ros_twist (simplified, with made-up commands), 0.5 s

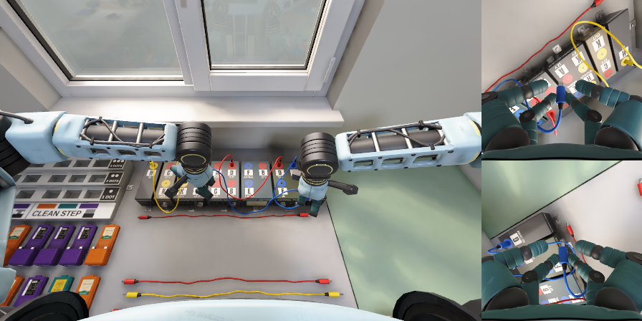R 370 -207 141, 8 -25 -96, -89 42 -18, 32, tips 19 -24 109, 19 24 109, -19 16 133, -19 -10 132. L 403 132 159, 17 20 -96, 54 80 26, 32, tips 19 24 109, 19 -24 109, -19 -15 133, -19 12 133. Base. Head 0 53. Camera 128 0 637, 60 0 -80, 0 -100 0

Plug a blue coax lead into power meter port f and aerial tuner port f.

right_twist: {linear: {x: 0.085, y: 0.053, z: 0.020}, angular: {x: 0.81, y: -0.33, z: -0.38}}
right_gripper: {position: 0.032}
right_thumb: {thumb_x: 0.000, thumb_y: 0.000, thumb_z: 0.000}
right_index: {index_x: 0.000, index_y: 0.000, index_z: 0.000}
right_middle: {middle_x: 0.000, middle_y: 0.000, middle_z: 0.000}
right_ring: {ring_x: 0.000, ring_y: 0.000, ring_z: 0.000}
left_twist: {linear: {x: 0.112, y: -0.167, z: 0.033}, angular: {x: -0.62, y: -0.52, z: 0.54}}
left_gripper: {position: 0.032}
left_thumb: {thumb_x: 0.000, thumb_y: 0.000, thumb_z: 0.000}
left_index: {index_x: 0.000, index_y: 0.000, index_z: 0.000}
left_middle: {middle_x: 0.000, middle_y: 0.000, middle_z: 0.000}
left_ring: {ring_x: 0.000, ring_y: 0.000, ring_z: 0.000}
cmd_vel: {linear: {x: 0.000, y: 0.000}, angular: {z: 0.000}}
head: {pan: 0.00, tilt: 0.00}
